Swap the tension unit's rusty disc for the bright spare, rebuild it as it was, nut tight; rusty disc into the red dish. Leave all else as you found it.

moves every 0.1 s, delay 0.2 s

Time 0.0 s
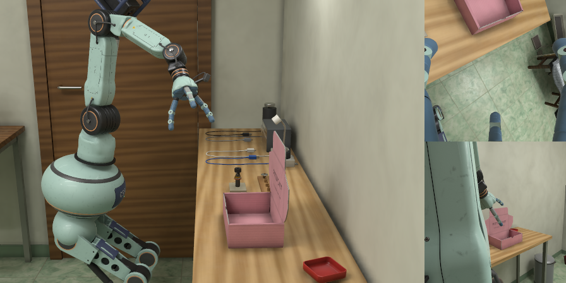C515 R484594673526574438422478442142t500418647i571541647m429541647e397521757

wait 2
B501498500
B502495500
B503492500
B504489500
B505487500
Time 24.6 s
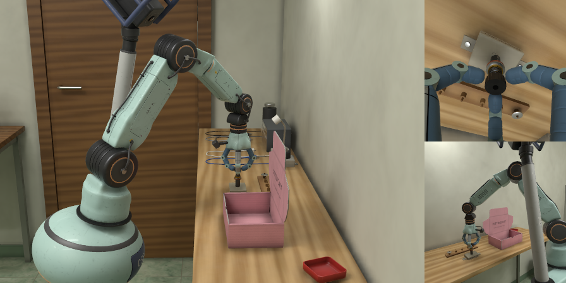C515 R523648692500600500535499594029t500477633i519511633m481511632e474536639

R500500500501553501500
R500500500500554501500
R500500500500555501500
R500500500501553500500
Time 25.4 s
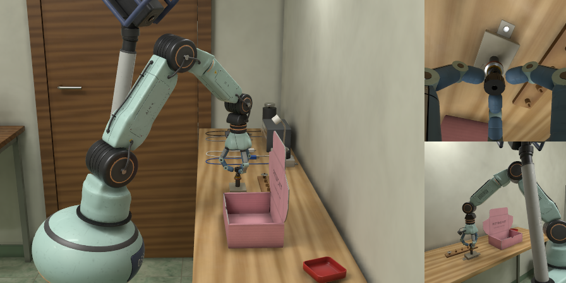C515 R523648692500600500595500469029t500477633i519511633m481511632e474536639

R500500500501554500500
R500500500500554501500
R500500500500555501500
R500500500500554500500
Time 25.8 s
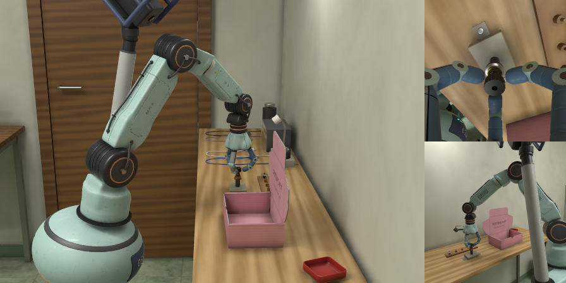C515 R524648692500600500532500405029t500477633i519511633m481511632e474536639

R500500500501554500500
R500500500501550500500
R500500500500531500500
hold
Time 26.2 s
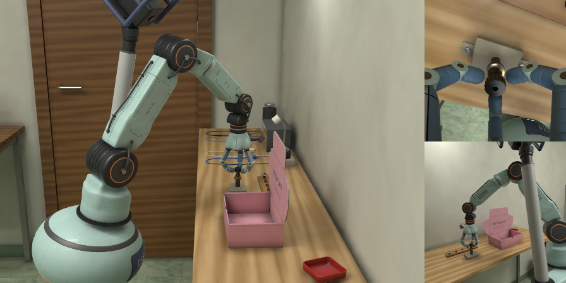C515 R524648692500600500459501409029t500477633i519511633m481511632e474536639

hold
hold
Rt500506500i496497500m504498500
R499500499500499500500
Ri495498500m504498500
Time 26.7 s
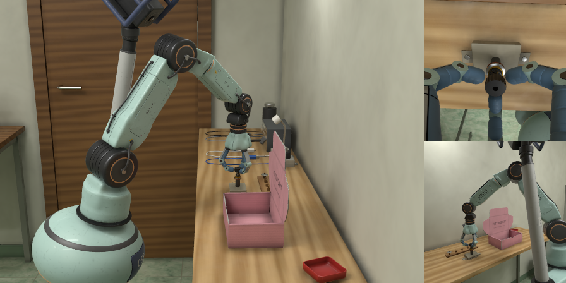C515 R524648692500600500456500410027t500478633i519511633m482511632e474536639

R500500500500495500500t500499500i495498500m502499500
R500501500500476500500i495498500m499500500
R500501500500457500500t500502498i497498498m504498498
R500500500500448500500t500506497i494496495m507496496
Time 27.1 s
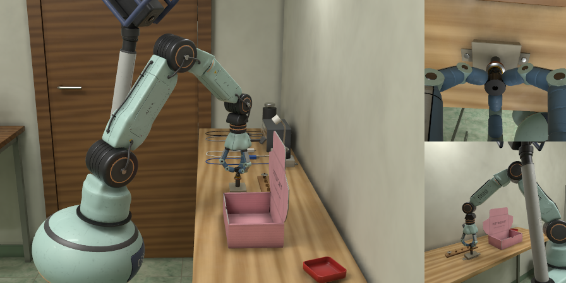C515 R523648692500600500471500404021t500481633i514509633m484509633e474536639

R500500500499446499500t500508495i491494492m511494493
R500500500499446499500
R500499500500446500500m509495494
R500499500500446500500i492494494
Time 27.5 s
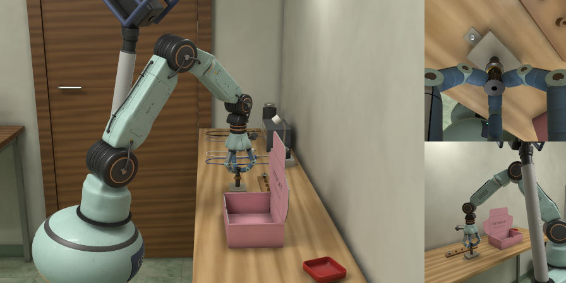C515 R523648692500600500548500412017t500483632i513509632m486508632e474536639

R500499500499446499500
R500499500499446499500
R499499500500445500500
R499499500500447500500
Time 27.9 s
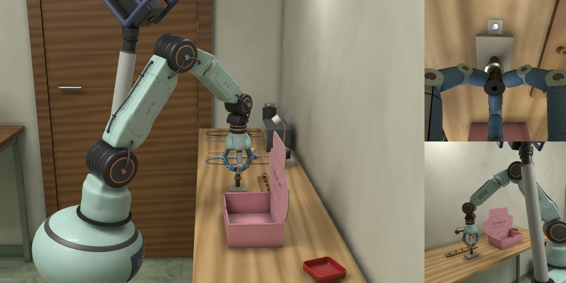C515 R524648692500600500597500476017t500483632i513509632m486509632e474536639

R500499500500446499500
R500499499499445499500
R500499499499447499500
R500499499499446500500
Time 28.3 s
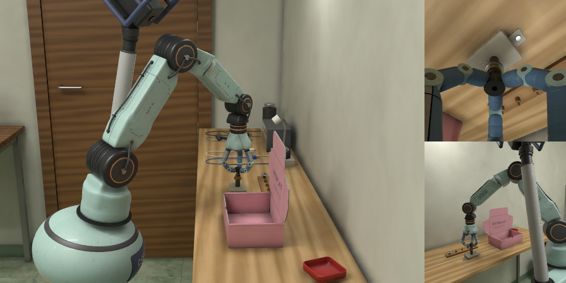C515 R523648692500600500584500554017t500483632i513509632m486509632e474536639

R500499499500446500500
R500499499500446500500
R500499499500446499500
R500499499499445499500
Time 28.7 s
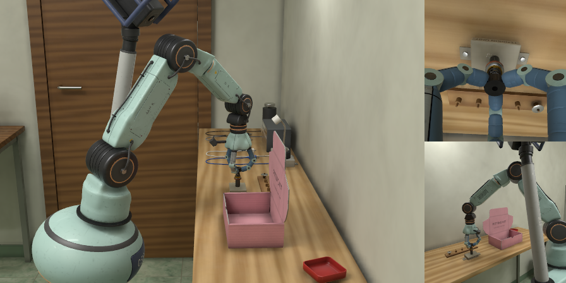C515 R523648692500600500519500598017t500483632i513509632m486509632e474536639

R500499499499446499500
R501499499500445499500
R501499499500446500500
R501499499499446500500
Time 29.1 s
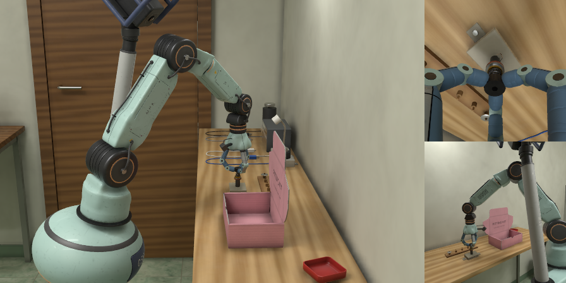C515 R523648692500600500441500581017t500483632i513509632m486509632e474536639

R501499499499447499500
R501499500500446499500
R501499500500445499500
R501499500500446499500
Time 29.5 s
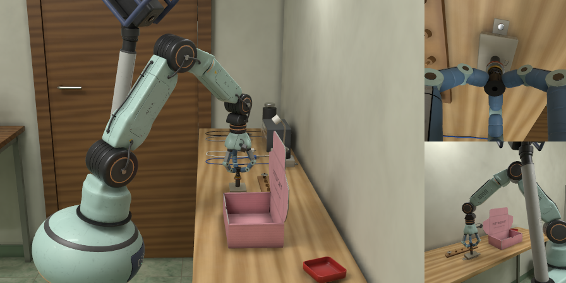C515 R523648692500600500401500512017t500483632i513509632m486509632e474536639

R501499500500449500500
R501499500500469500500
hold
hold
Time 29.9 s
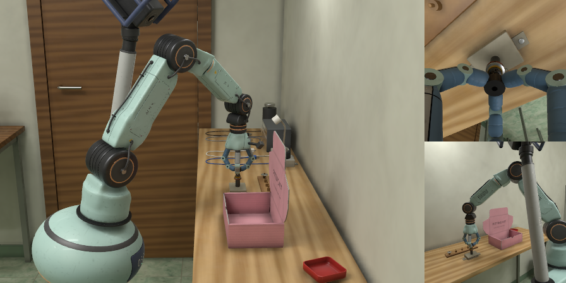C515 R523648692500600500416500446017t500483632i513509632m486509632e474536639

R501499500500500500500
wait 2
R501499500500501500500t500504497i495495496m507496495
Rt500501499i498498499m503498498
R501499500500502500500t500499500i501500500m499500500
R501499500500506500500t500497500i503502500m497501500
R500499500500524500500t500496500i503502500m497502500
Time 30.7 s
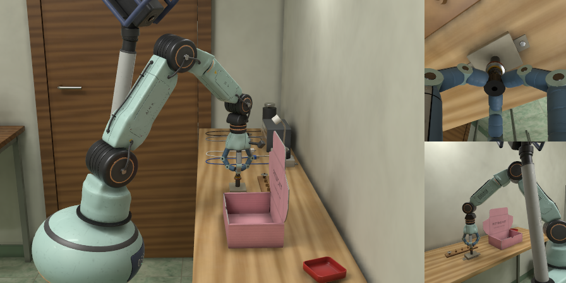C515 R523648692500600500416500446019t500482632i514509632m485509632e474536639

R500500500500543500500
R500500500501552500500i502501500
R500500500501554501500i502501500m499500500
R500500500501554501500i502500500m499500500
